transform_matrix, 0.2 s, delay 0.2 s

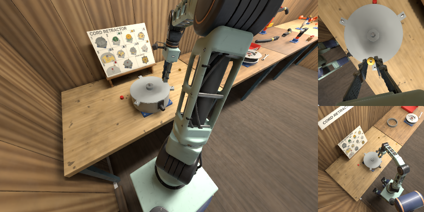R 439 -229 1069, 5 13 -99, 95 -32 0, 27. Base. Camera -15 95 1461, 54 -34 -77, -52 -85 0
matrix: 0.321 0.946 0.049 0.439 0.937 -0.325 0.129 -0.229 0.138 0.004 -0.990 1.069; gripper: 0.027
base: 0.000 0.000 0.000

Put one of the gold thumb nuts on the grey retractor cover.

matrix: 0.259 0.965 0.032 0.422 0.957 -0.261 0.123 -0.283 0.127 -0.002 -0.992 1.054; gripper: 0.015
